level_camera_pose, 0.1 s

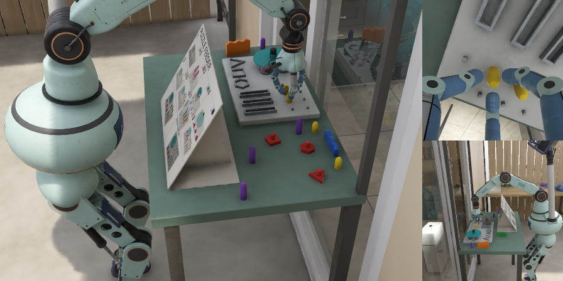R 212 914 1362, 1 100 -1, -9 1 100, 27, tips 0 -21 146, 19 11 146, -19 11 146. Base. Camera 978, -2 63 78, 100 3 0
R553729590501600499491501600027t500500500i500500500m500500500 B500500500

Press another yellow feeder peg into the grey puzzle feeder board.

R555724584502600500490500600027i499500500m500501500
